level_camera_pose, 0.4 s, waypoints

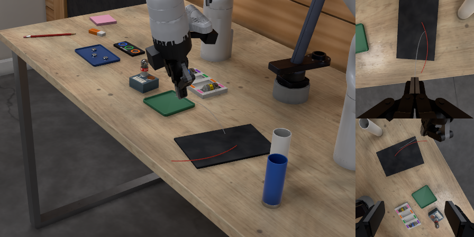R 37 397 1243, 10 99 -9, -99 9 -6, 85. L 29 541 1100, 18 96 23, 45 13 -89, 0. Camera 731, 2 49 87, 100 -4 0
R509599561510599491401509494085 L507635525518596523545513411000

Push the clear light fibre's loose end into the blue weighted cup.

L508634524518596523545513411000
